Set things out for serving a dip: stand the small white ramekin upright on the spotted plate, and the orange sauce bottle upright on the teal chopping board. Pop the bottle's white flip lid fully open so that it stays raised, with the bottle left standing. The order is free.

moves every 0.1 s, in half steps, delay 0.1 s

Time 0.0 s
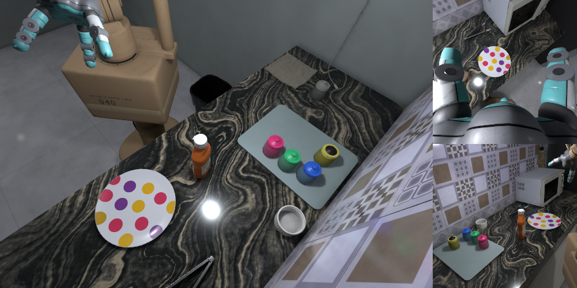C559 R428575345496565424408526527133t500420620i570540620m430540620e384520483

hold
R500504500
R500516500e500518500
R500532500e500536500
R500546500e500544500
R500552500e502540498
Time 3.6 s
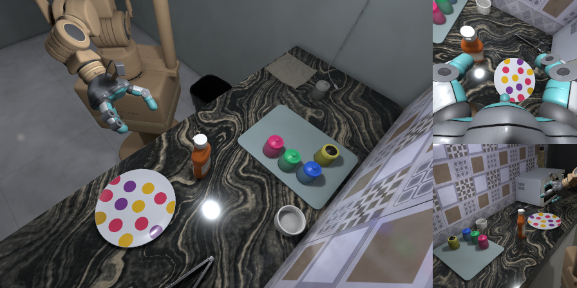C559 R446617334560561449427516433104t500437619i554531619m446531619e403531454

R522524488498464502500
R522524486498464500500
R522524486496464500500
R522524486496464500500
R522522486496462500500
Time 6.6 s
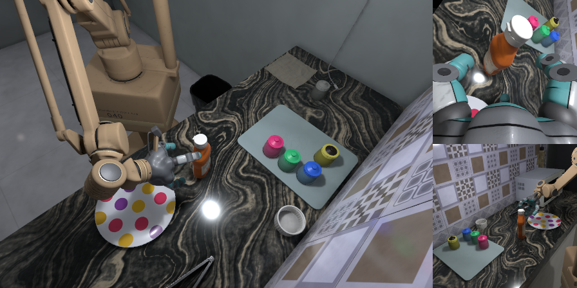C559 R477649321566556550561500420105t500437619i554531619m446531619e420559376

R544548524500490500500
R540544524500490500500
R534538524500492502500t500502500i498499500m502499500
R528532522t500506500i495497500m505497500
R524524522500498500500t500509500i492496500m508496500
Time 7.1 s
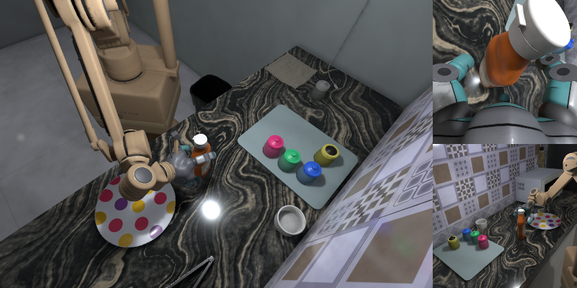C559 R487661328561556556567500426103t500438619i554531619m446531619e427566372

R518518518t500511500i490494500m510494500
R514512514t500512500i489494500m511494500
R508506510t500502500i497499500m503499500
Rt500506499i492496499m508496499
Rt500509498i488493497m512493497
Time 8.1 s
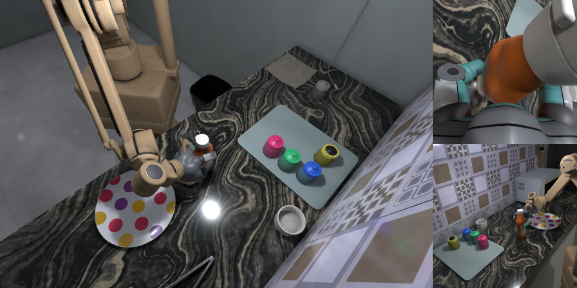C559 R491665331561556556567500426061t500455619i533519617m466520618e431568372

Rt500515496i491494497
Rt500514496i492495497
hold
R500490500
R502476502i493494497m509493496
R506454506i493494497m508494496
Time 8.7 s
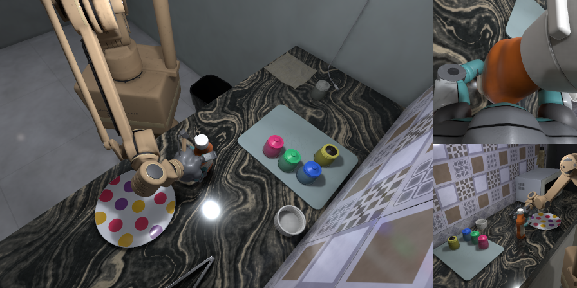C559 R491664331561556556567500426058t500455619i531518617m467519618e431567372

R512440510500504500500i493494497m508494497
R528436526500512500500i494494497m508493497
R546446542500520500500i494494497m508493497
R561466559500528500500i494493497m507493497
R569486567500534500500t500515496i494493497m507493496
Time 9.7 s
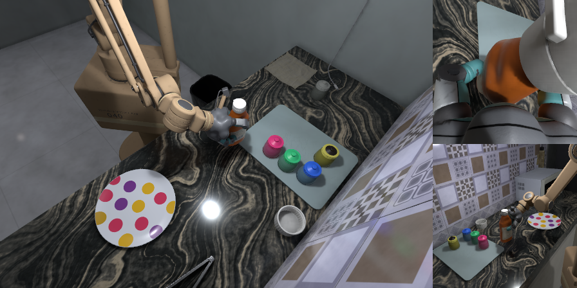C559 R520650356579557523528500404058t500454619i530518617m468518618e435547397

R583496553500538500500i495492497m505492497
R588498547500538500500i495491497m505492497
R588498541500536500500i496491497m505492497
R586498533500534500500i496491497m505492497
R582500529500532500500i496491497m505492497
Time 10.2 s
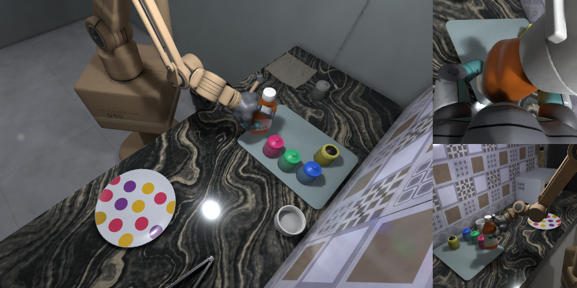C559 R543650368582558496495500400057t500454619i530518617m468518618e445546409

R574504525500528498500i496491497m504492497
R568510521500524498500i496491497m504492497
R560516515500522498500i496491497m504492498
R550518511500518498500i497491497m504492498
R534514506500514500500i497490497m503492498
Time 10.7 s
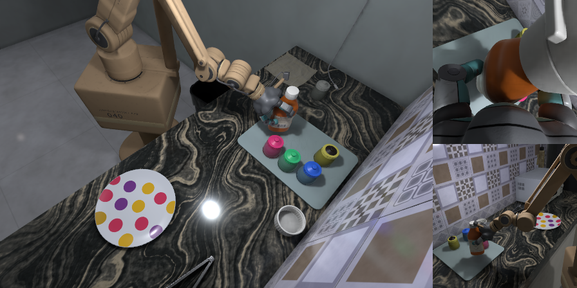C559 R562654373579557476471500404058t500454619i530518617m468518618e456550415

R520508504500508500500i497490497m503491498
R508502502i497490497m503491498
Ri497490497m503491498
R498498500i497490497m503491498
Ri497490497m503491498
Ri498490497m502491498
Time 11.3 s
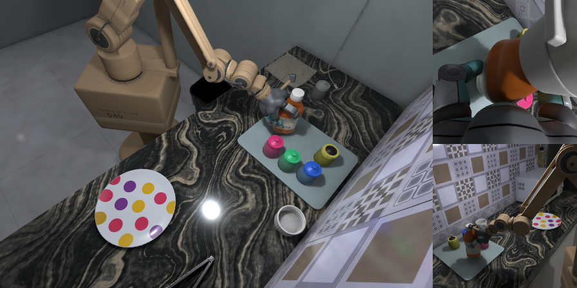C559 R566656373577557472467500406058t500454619i530518617m468518618e460553416

Ri498490497m502491497
Ri498490497m502491497
Ri498490497m502491497
R498494502i498490497m502491497
Ri498490497m502490498
Ri498490497m502490498
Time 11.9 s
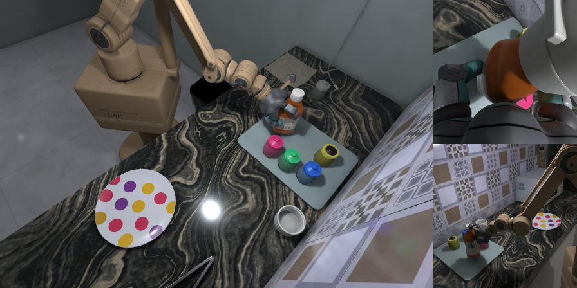C559 R566656373577557473467500406058t500454619i531518617m468519618e460553416

Ri498490497m502490498
Ri498490497m502490498
Ri498490498m502490498
R498500500i498490498m502490498
R498510500i498490498m502490498
R498518500i497490497m502490498
R498520502i497490497m501490498
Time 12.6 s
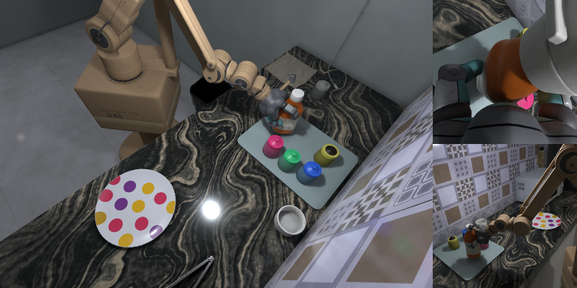C559 R566657373577557473467499406058t500455619i531518617m468519618e461554416

R498516502i497490497m501490498
R498512502i497490497m501490498
R498506500i497490497m501490498
Ri497490497m501490498
R498500500t500508498i498496499m501497499
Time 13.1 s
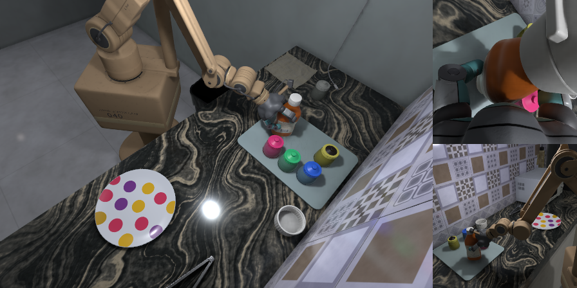C559 R566662374577557472467499406058t500454619i531518617m468519618e464557415

Rt500501500i499500500m500500501
Rt500499500i501500500m499500500
Rm499501500
Rt500500499i501501500m498501500
Rt500500499
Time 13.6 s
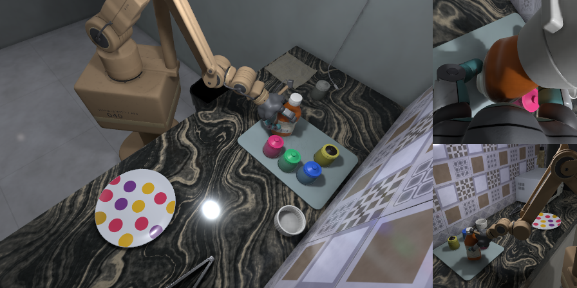C559 R566662374577557473467500406061t500452620i532518618m467519618e464557415

Rt500496500i505503500m495503500
Rt500491500i514508501m489506501
Rt500487500i517510501m486508501
Rt500488500i516509501m485509501
Rt500489500i513508500m486508500
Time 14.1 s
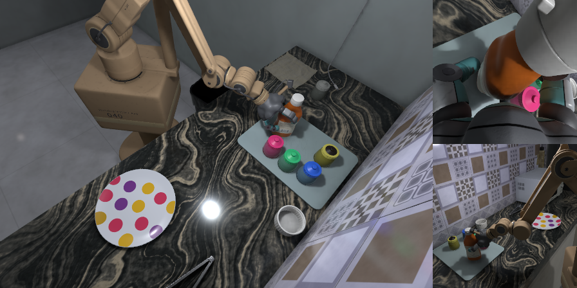C559 R566662373577557473467500406079t500445619i541524619m459523619e464557415

Rt500494500i508505500
Rt500498500m494503500
Rt500501500
Rt500502500
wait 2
R498492500500502504500
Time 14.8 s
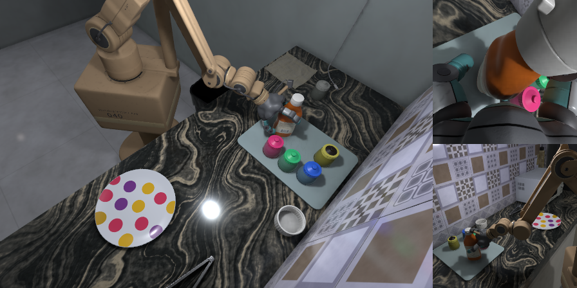C559 R566662373577557473467500406105t500437619i554531619m446531620e464557415

R498484502500500508500
R496468504500498516500
R494456502498498522500
R496450504496498528500
R498448504496498534500
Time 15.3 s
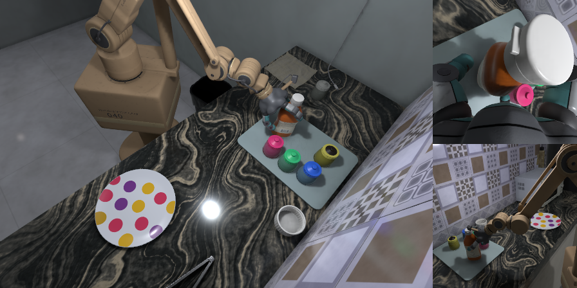C559 R565656374571565473468496406104t500437619i554531619m446531620e459552417

R500454504498500536500
R504460504498500538500t500502500i498499500m501499500
R508466506496498538500t500506500i495497500m504497500
R508470506496498536500t500509500i492495500m507496500
R508474506496498536500t500511500i490494500m510494500
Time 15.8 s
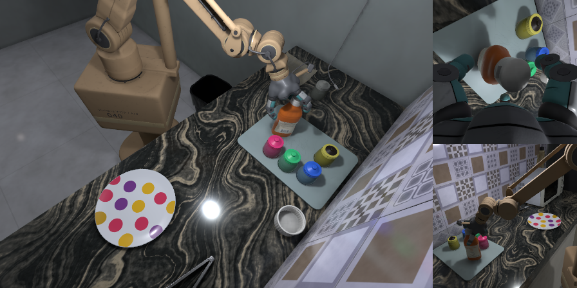C559 R566644375545585471473482405102t500439619i553530619m446531620e455548422

R510478506498496536500t500512500i489494500m510494500
R512480506498496536500t500512500i490494500m510494500
R512480504498498536500t500501500i498499500m502499500
R512482504498498536500t500505499i493496499m507496499
R510486504500498532500t500502500i499499500m502499500
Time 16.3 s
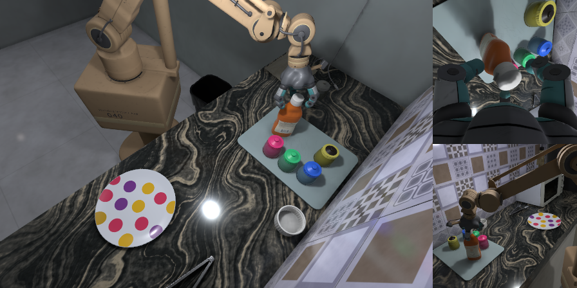C559 R568638376515594470483472405073t500454619i540523619m458524620e463553423

R506490504500498522500t500504500i497498500m504498500
R504494504500500514500t500504500i495497499m506497499
R502496502t500500501i500500501m501499500
R500500500498500502500t500502500i498499500m503498500
Rt500500501i501501501m499500501
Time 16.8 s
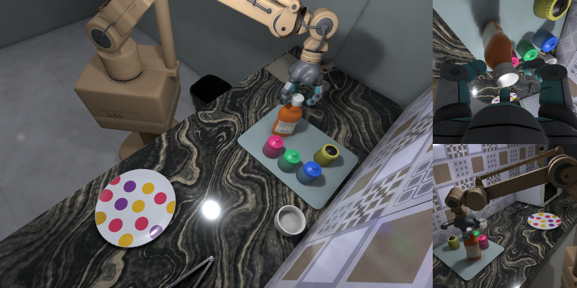C559 R570636377497595470490470405064t500457619i536521619m463521619e470561422

R500498500
hold
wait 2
R498500500t500503500i498499500m502499500
Rt500507500i495497500m505497500
R500500500
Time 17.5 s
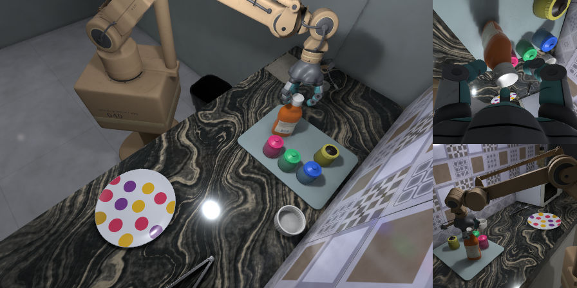C559 R570636377497595469490469405065t500457620i537522620m463522620e470561422

Rt500507500i495497500m505497500
Rt500507500i495497500m505497500
Rt500507500i495497500m505497500
Rt500507500i495497500m505497500
Rt500507499i495497499m506497499
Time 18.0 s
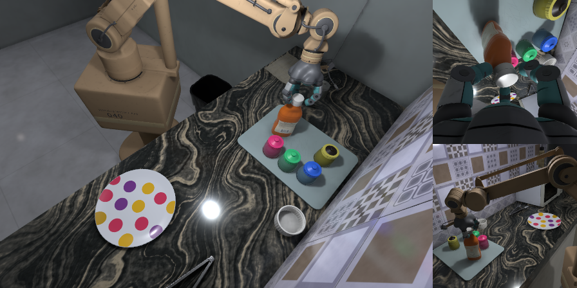C559 R570636377497595469490469405048t500467620i531518620m469518620e470561422

Rt500507499i495497499m506497499
Rt500504500i495497500m505497500
Rt500500499i500500501m505497500
Rt500508496i491495495m508495495
Rt500515491i483490488m517490488
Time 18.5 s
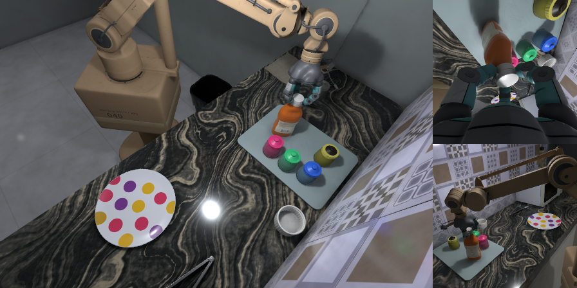C559 R570636377497595469490469405038t500473621i527516620m474515620e470561422

Rt500516490i481489486m517490486
Rt500514492i483490489m515491489
R498502500
R498506500t500513493
R500510502t500513492i482490488m516491489
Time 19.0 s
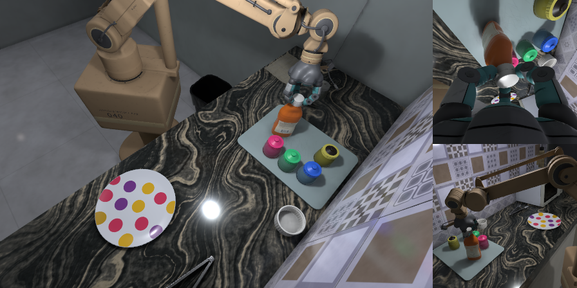C559 R570636377497595469490469405034t500475619i526515619m476514619e470561422

R500514500502500500500t500515491i480488486m518490487
R500512500510500500500t500516489i478487483m520489484
R502510498516500498500t500516489i478487482m521488483
R502508496520500498500
R500506496522500498500i478487484m520489485
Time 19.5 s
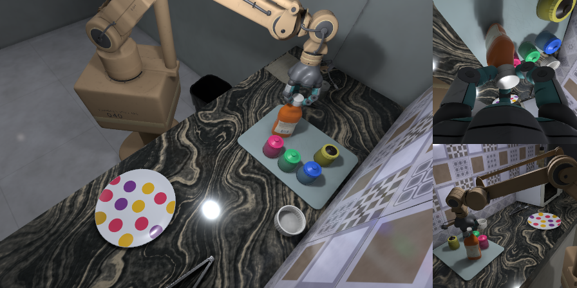C559 R570637377498597475490475404033t500476618i526515618m476514618e470561421

R500504498524500498500
R500502500524500498500
R500500498524500498500
R500502498524500498500
R500502498524500498500
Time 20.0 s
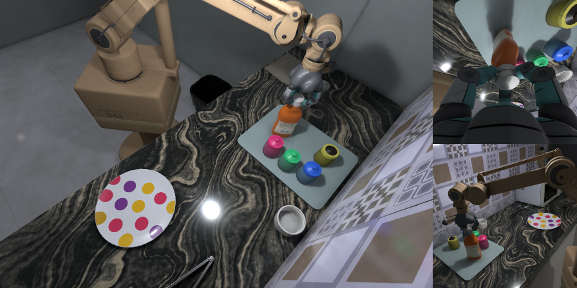C559 R570637376499600494490494401033t500476618i525515618m477513617e470563416

R500500500522500498500t500513492i484490489m515492490
R500502500516500498500t500504498i494496497m506497497
Rt500498501i499500500m501500500
Rt500496502i499500500m499500500
Ri500500499
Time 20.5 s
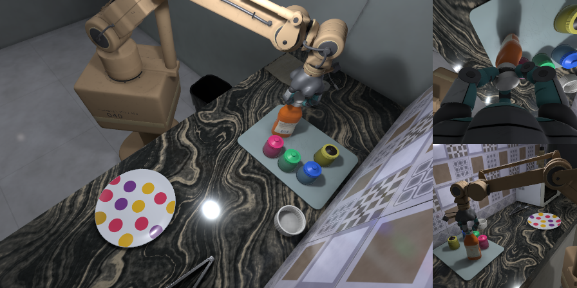C559 R570636376501600508490508401032t500478617i526515618m476514618e470565413

Rt500496501i500500499
Rt500495501i502501500m498501500
Rt500490500i505503500m495503500
Rt500490500i507504501m493504501
Rt500493500
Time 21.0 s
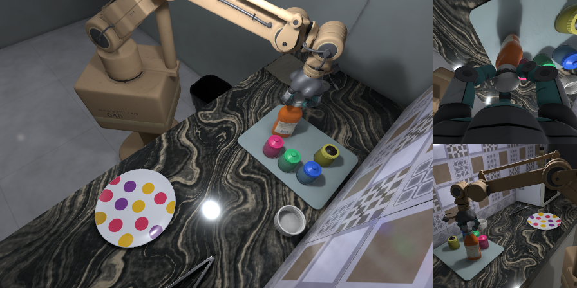C559 R570637376501600509490509401040t500471619i528516618m474515618e470565413

R500498500t500498501i502501502m497502502
Rt500500501i500500501
R500498498i498499501m500500501
R498496496
R498494494
